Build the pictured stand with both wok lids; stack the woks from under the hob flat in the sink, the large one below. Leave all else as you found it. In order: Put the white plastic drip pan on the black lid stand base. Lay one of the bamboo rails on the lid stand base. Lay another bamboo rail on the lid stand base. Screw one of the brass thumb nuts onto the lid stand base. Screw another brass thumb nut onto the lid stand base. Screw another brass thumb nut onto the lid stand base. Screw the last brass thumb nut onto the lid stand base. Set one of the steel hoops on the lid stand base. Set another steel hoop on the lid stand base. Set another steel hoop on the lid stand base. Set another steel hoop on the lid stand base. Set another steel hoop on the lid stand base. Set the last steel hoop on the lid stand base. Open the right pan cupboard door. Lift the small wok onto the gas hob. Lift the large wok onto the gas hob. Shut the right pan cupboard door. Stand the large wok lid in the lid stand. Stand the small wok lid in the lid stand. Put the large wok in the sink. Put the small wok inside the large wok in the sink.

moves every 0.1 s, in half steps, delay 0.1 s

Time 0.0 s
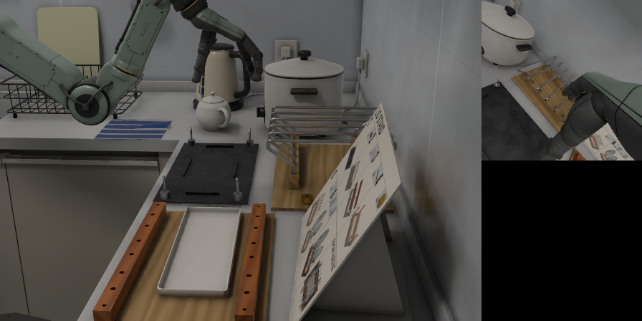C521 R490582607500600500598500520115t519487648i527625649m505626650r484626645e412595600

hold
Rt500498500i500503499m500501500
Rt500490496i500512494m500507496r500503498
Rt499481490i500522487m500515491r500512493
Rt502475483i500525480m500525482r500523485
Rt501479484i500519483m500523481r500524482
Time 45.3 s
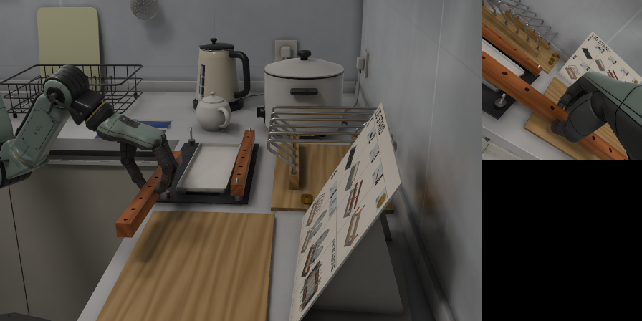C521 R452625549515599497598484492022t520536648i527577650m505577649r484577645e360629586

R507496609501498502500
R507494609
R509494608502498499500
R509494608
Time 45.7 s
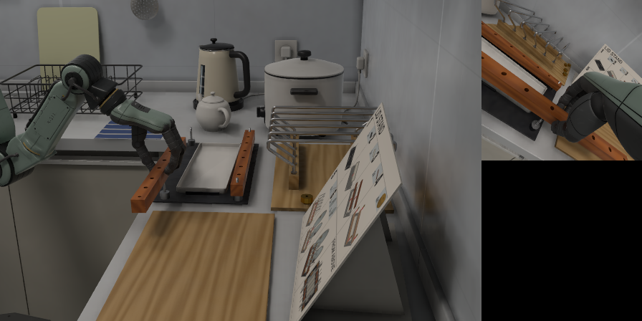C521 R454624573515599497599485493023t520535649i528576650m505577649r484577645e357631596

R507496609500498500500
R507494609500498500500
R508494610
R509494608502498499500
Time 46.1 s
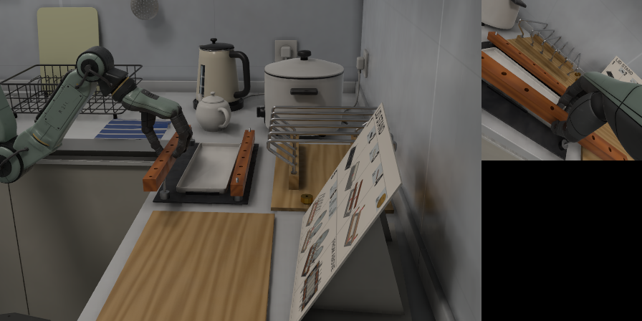C521 R456624597515599497599485494023t520535649i528576650m505577649r484577645e356632604

R508498604
R507512585500498500500
R505522562
R501518532502498499500
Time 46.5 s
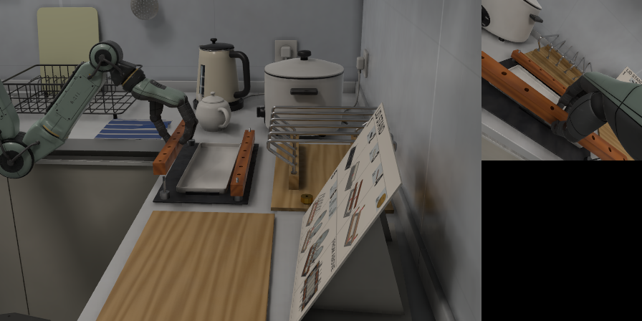C521 R458624619515599497599485495023t520535649i528576650m505577649r484577645e357632610

Rt500525492i499485495
hold
hold
R500494500501500502500
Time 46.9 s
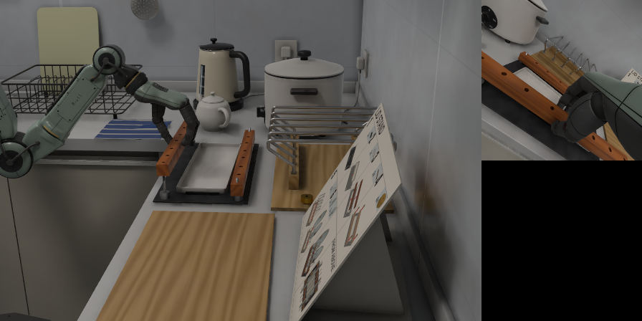C521 R458627623516599498599484495023t520535649i527576650m505577649r484577645e356632611

R500492500
R502494499501500504500
R502498499
R500502500503500503500
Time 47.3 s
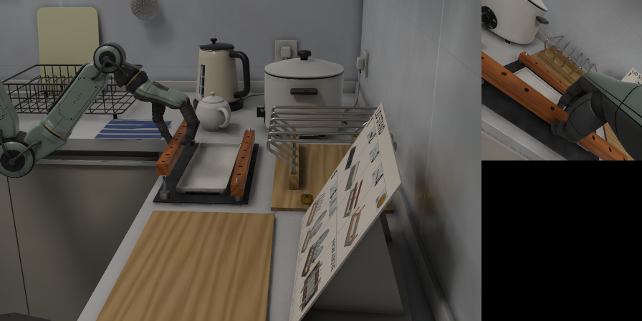C521 R458626623514599498599486495023t520535649i527576650m505577649r484577645e357632611

R499502498503500503500
hold
hold
hold
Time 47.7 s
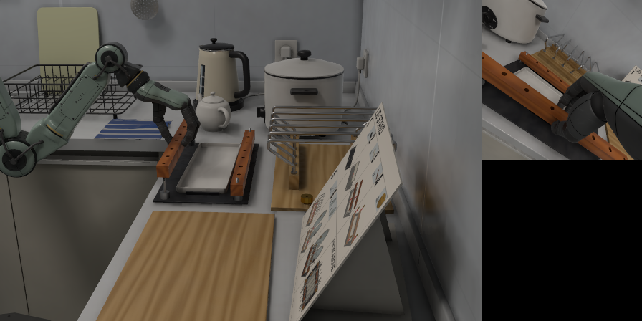C521 R458626623512599500599488495023t520535649i527576650m505577649r484577645e358631611

R499504503499502503500
R499510503
R498512501
R498510501
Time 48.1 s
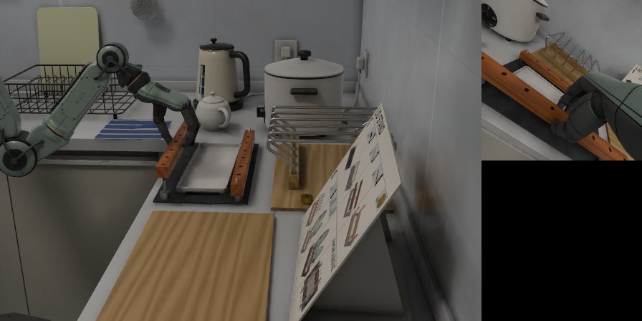C521 R458628624511599499599489494023t520535649i527576650m505577649r484577645e358631611

R500506500
hold
hold
hold
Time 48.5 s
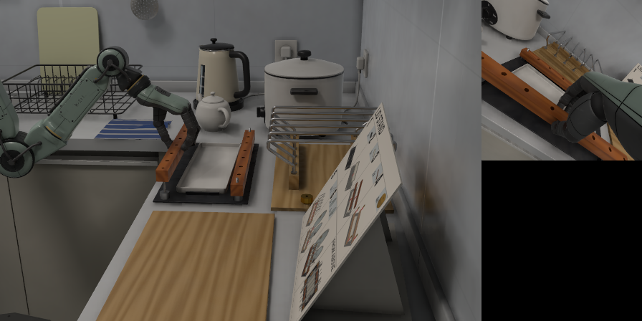C521 R458629624511599499599489494023t520535649i527576650m505577649r484577645e357632611

R500512500
R500524500499500498500
R497528499
R497526499
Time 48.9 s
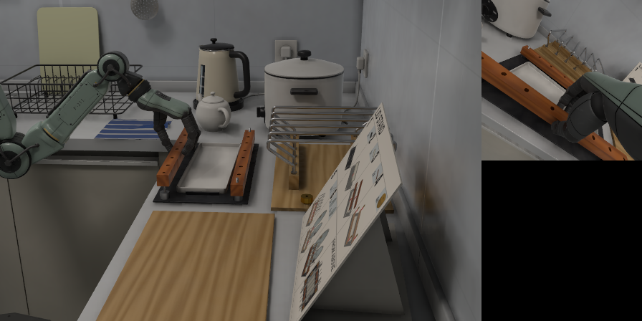C521 R458633623511599499599489494023t520535649i527576650m505577649r484577645e355632611

R500520500
R500514500
hold
hold
